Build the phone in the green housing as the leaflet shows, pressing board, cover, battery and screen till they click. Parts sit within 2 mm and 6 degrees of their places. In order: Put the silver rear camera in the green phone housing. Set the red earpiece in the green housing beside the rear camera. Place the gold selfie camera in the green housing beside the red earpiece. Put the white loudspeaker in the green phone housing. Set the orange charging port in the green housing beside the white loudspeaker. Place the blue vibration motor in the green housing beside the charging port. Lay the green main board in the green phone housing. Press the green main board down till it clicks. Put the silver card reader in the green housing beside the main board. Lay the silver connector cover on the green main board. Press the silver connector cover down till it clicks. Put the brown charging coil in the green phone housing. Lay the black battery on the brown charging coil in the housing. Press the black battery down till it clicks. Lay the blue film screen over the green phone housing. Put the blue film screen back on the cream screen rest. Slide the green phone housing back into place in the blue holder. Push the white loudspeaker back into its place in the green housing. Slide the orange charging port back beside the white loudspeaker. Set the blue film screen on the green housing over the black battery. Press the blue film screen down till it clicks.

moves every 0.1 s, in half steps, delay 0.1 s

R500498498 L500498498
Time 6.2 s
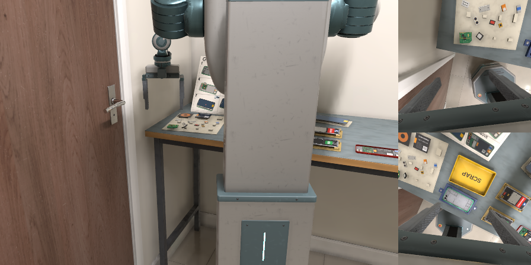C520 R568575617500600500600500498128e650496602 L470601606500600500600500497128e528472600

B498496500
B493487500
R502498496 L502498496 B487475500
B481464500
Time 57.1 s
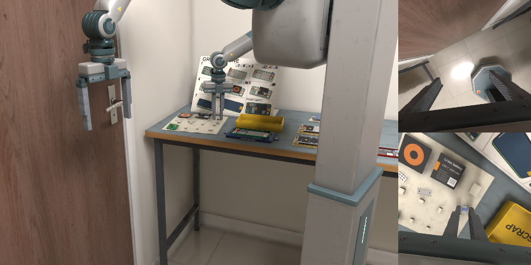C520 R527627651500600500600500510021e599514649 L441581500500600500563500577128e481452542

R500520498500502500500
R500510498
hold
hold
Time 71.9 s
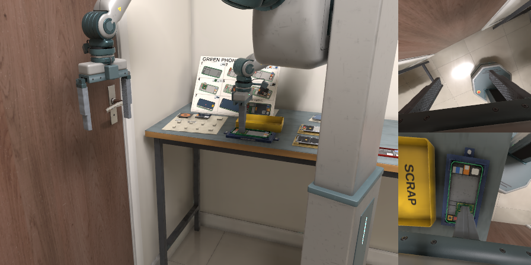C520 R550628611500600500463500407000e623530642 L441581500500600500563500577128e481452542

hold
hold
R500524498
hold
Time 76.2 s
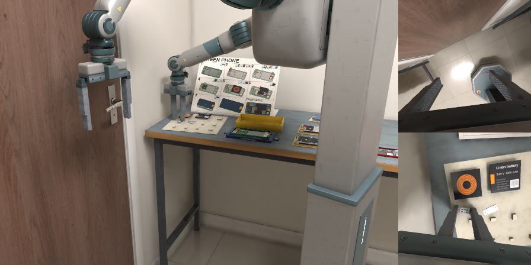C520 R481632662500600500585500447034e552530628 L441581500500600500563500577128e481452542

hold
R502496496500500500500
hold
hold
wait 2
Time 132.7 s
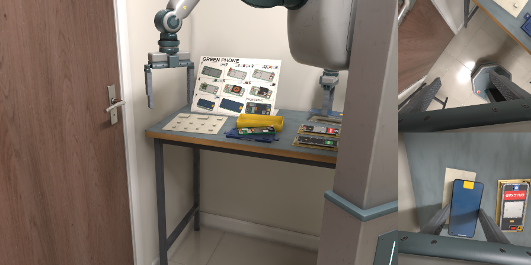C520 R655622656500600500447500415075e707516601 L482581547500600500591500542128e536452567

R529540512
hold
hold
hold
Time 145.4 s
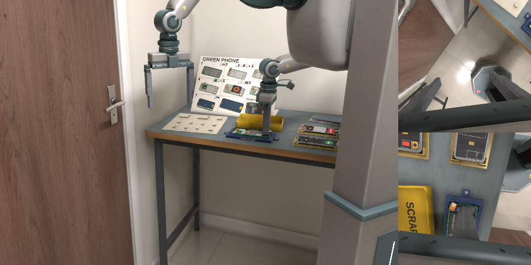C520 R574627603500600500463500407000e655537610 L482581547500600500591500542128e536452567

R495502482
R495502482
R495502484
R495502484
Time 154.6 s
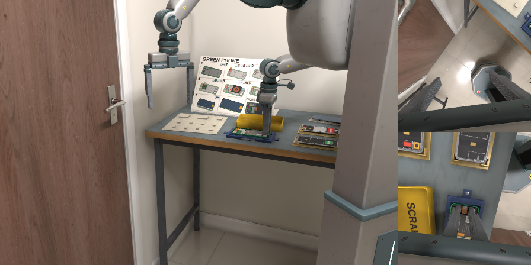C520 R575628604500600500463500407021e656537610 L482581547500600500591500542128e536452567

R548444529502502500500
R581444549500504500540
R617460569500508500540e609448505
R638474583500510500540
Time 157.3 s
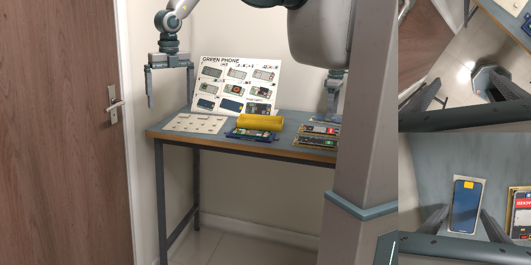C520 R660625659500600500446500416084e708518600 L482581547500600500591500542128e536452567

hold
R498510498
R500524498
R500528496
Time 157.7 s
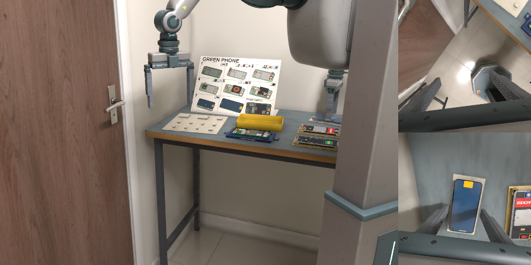C520 R659626659500600500446500416084e708518600 L482581547500600500591500542128e536452567

R500520498
R498510498
hold
R500500496
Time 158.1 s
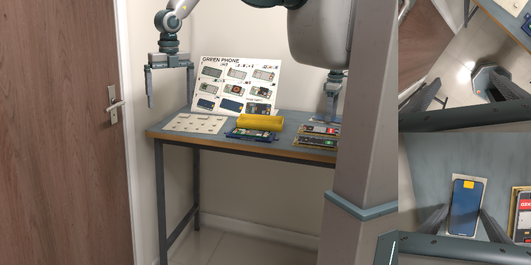C520 R659630659500600500446500416084e706520600 L482581547500600500591500542128e536452567

hold
R500498496500500500488
hold
R500496498
hold
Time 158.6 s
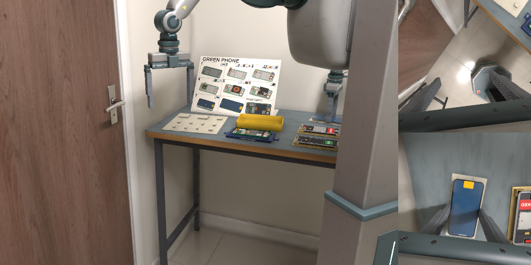C520 R659630658500600500446500416075e706520600 L482581547500600500591500542128e536452567

hold
R500496498500500500497
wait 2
R492474495
R481454489
R452436475500498500500
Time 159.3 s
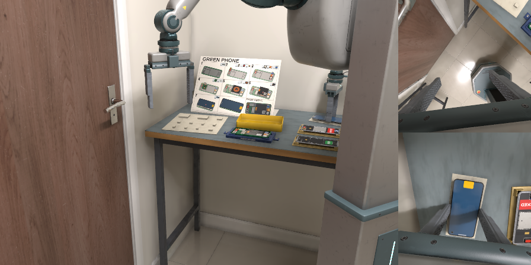C520 R659629658500600500446500416075e706520600 L482581547500600500591500542128e536452567

R421434459500496500500e493476514
R384446443500494500500e473488522
R361464431500492500500e454502529
R345482424500492500500e434518534
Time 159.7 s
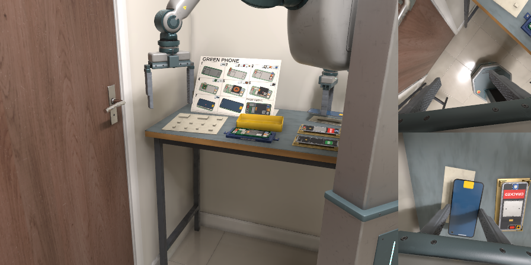C520 R649620654500600500448500415075e707516602 L482581547500600500591500542128e536452567

R339490422500490500500e420526537
R336494420500490500500e408532538
R338496420498490500500e398534537
R338498418498490500500e390536533
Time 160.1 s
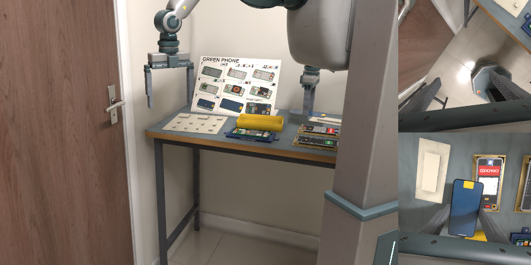C520 R624618642500600501452501412075e696519607 L482581547500600500591500542128e536452567

R338498418500492500500e380534532
R336498418500490502500
R338498420500490502500
R339498422500490502500
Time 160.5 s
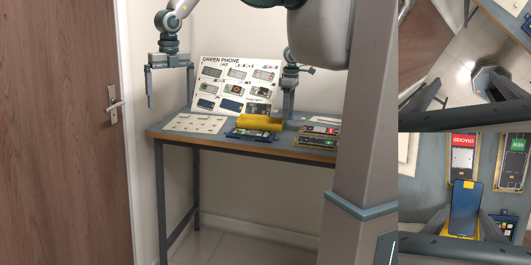C520 R598618629500600500457500410075e678524612 L482581547500600500591500542128e536452567

R343500422500492500500
R353512427500492500500
R369526434
R403542450
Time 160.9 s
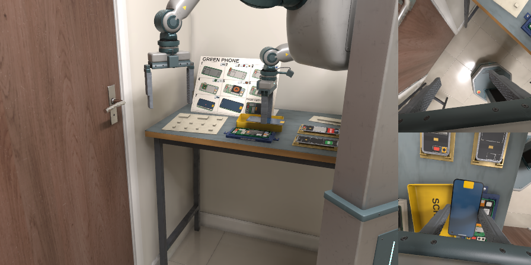C520 R573618617500600500461500408075e656530614 L482581547500600500591500542128e536452567

R436548464
R467538480
hold
R496508496
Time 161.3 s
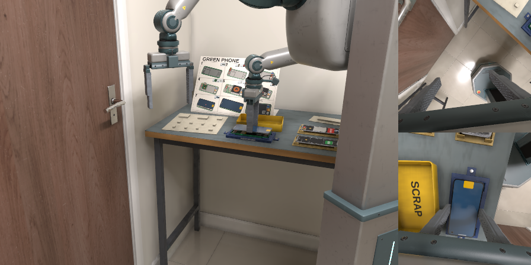C520 R560625610500600500462500407075e642536611 L481581547500600500591500542128e536452567

hold
hold
hold
hold
hold
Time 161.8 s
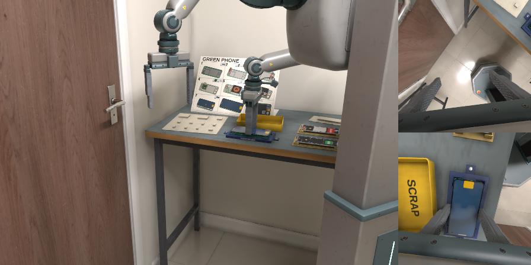C520 R560627610500600500462500407075e642537610 L482581547500600500591500542128e536452567

hold
R502498498
hold
hold
R502500498
R502502498
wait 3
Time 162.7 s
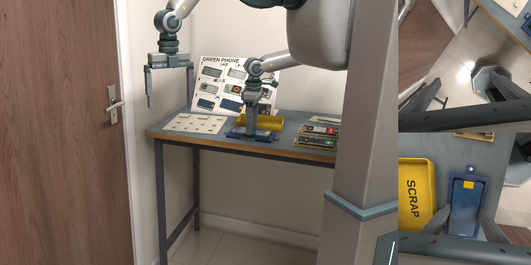C520 R560627610500600500462500407075e642537610 L482581547500600500591500542128e536452567

R500498498500498500508
hold
hold
hold
R500494498
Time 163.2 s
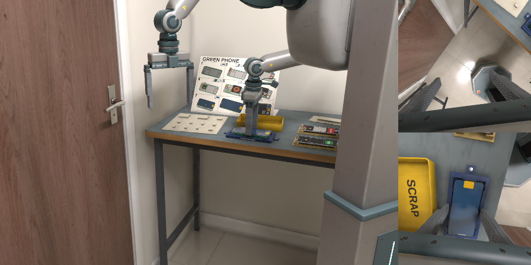C520 R560627610500600500463500407083e642537610 L482581547500600500591500542128e536452567

R502490498
hold
hold
R500496498
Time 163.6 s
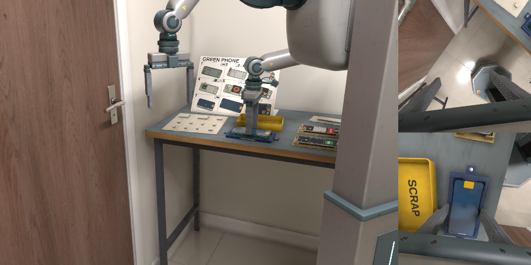C520 R560626610500600500463500407083e642536610 L482581547500600500591500542128e536452567

R500498498502500500460
R500498498502500500460
R500498498500500500460
R500498498500500500460
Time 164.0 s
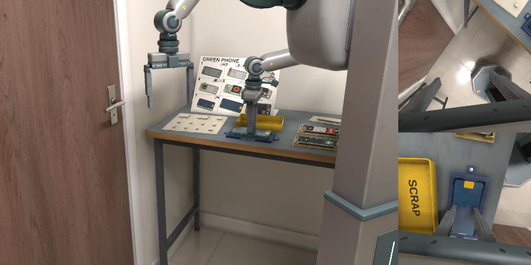C520 R560626610500600500463500407043e642536610 L482581547500600500591500542128e536452567

R500498498500500500462
hold
hold
R500502498
R500504498
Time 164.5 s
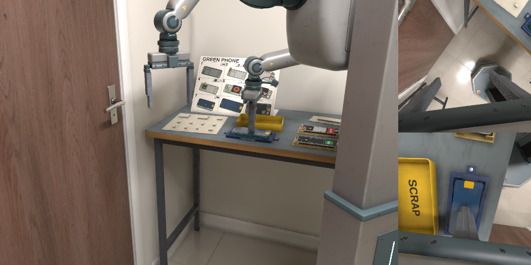C520 R560626610500600500463500407000e642536610 L482581547500600500591500542128e536452567

hold
R502502498
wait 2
R502508498
R502514498
R502520498
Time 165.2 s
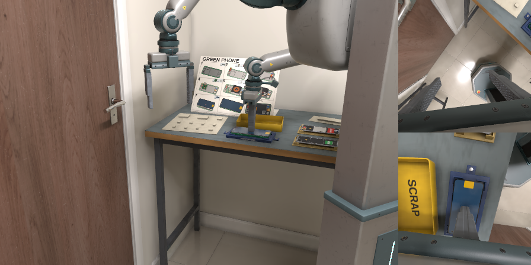C520 R560627610500600500463500407000e642537610 L482581547500600500591500542128e536452567

R502526498
hold
R502526498
hold
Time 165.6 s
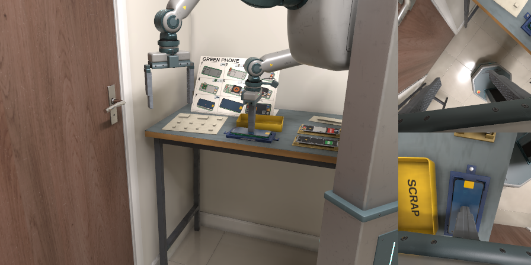C520 R560627610500600501463500407000e642537610 L482581546500600500591500542128e536452567

hold
R502506498
R502484496
R500458494
R497428488500500500540
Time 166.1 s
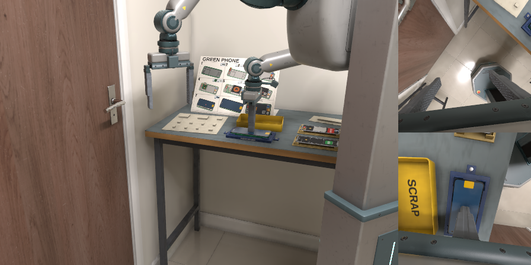C520 R560627610500600500463500407000e641537610 L481581547500600500591500542128e536452567

R492404476500500500540e499452522
R492396468500500500540
R490402469500500500540
R490420473500500500540
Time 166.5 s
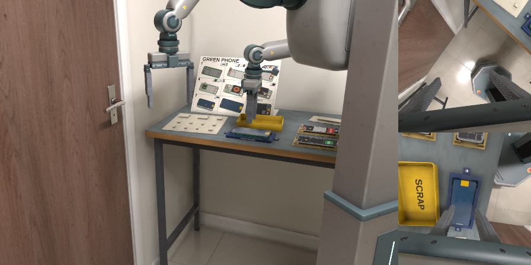C520 R559612607500600500463500407067e642531613 L482581546500600500591500542128e536452567

R493448480500500500520
hold
hold
hold
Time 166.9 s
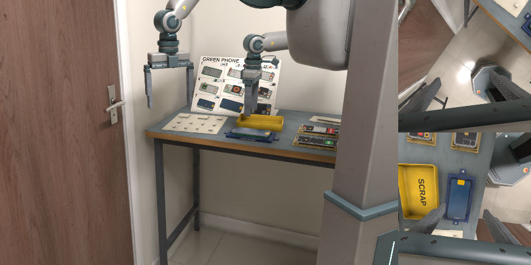C520 R558604604500600501463500407100e641526615 L481581547500600500591500542128e536452567

hold
hold
hold
hold
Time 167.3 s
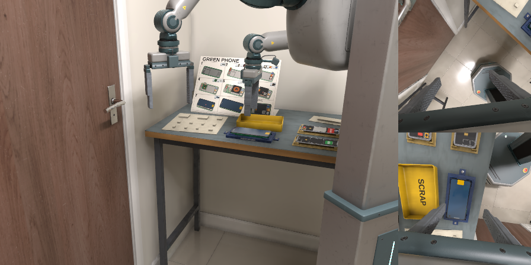C520 R558604604500600500463500407100e641526615 L482581547500600500591500542128e536452567

hold
hold
hold
hold
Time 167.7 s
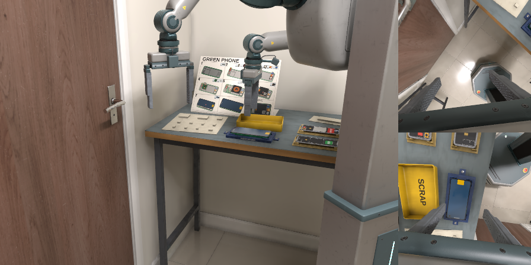C520 R557604604500600500463500407100e641526615 L482581547500600500591500542128e536452567

done
